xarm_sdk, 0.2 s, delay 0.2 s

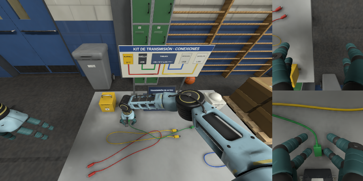R 449 51 18, 0 0 -100, 0 100 0, 38, tips 19 -28 131, 19 26 130, -19 21 131, -19 -21 131. L 286 429 254, 0 0 -100, 0 100 0, 112, tips 19 66 131, 19 -66 131, -19 -66 131, -19 66 131. Base. Camera 135 2 641, 71 -1 -70, -1 -100 0
right.set_servo_cartesian([449.5, 51.1, 17.7, -179.8, 0.2, -179.8])
right.set_gripper_position(286)
right.move_thumb(18.6, -27.6, 131.1)
right.move_index(18.6, 26.2, 130.4)
right.move_middle(-18.6, 21.1, 130.9)
right.move_ring(-18.6, -20.8, 131.0)
left.set_servo_cartesian([285.8, 429.3, 253.9, 179.8, 0.2, 179.8])
left.set_gripper_position(850)
left.move_thumb(18.6, 66.0, 131.1)
left.move_index(18.6, -66.0, 131.1)
left.move_middle(-18.6, -66.0, 131.1)
left.move_ring(-18.6, 66.0, 131.1)
base.move(0.0, 0.0, 0.0)

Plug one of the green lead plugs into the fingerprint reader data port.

right.set_servo_cartesian([449.3, 51.0, 44.4, -179.8, 0.2, -179.8])
right.set_gripper_position(246)
right.move_thumb(18.6, -24.5, 131.2)
right.move_index(18.6, 23.9, 130.7)
right.move_middle(-18.6, 22.5, 131.0)
right.move_ring(-18.6, -22.1, 131.3)
left.set_servo_cartesian([285.9, 429.3, 253.9, 179.8, 0.2, 179.8])
left.move_thumb(18.6, 66.1, 131.0)
left.move_index(18.6, -66.1, 131.0)
left.move_ring(-18.6, 66.1, 131.0)
base.move(0.1, 0.0, 0.0)
